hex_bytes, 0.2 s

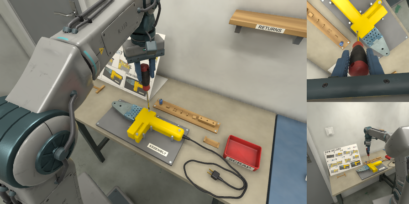R -35 339 426, 0 100 0, -93 0 -36, 32. Camera 567, -2 74 67, 100 3 0

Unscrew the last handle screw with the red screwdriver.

7FB7E08058007FDDBACA8
